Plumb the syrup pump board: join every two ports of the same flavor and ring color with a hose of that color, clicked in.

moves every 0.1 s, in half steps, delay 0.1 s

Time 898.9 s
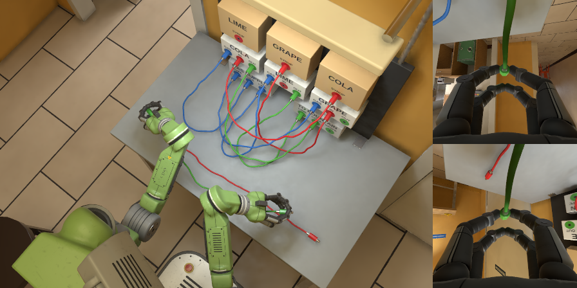C568 R524842329583556505495500600011t518487646i518514646m482505643r482495643e474840257 L414835412451556566420500441011t518513646i518485645m482496643r482506643e409839315

R556504584500462500500t500534478i500454466m500463470r500538470e517504522 L617458479500538500500t500469481i500544470m500536472r500464473e514494497
R559524583500454500500t500537474i500450459m500459464r500541463 L618466476500544500500t500465477i500548464m500540466r500460467
R559536581501450498500t500540470i500447452m500456457r500544457 L616472472500550500500t501462472i500551457m500543459r500457460
R558538578503448499500t500541468i500446449m500455454r500545454 L612474471501556498500t501459468i500554451m500546453r500454454
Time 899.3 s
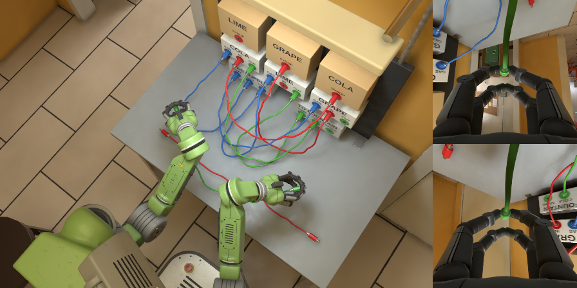C568 R536845348578556528465500594010t519488645i518514646m482505643r482496643e478842261 L440827408474556579405499469011t518512645i518486645m482496643r482505643e413837314

R554544579502448501500 L611476473501560498500
R550546582502448501500t500540469m500455455 L612474475500560500500t499460469
R547546585502450501500 L614474476500556500500
R540546586502454501500 L617474475499552497500
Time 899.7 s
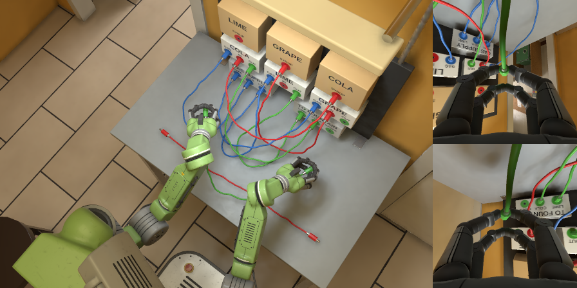C568 R547854367562556554434500575010t519488645i518514646m482504642r482496643e484844264 L465822403508556583400499510010t518511645i518485645m482497643r482505643e415836313

R531544582502464501500 L618476478499548497500
R525540575502474501500 L612478482500544500500
R524532566500484500500 L601484486500536500500
R524526556 L589486489501528498500
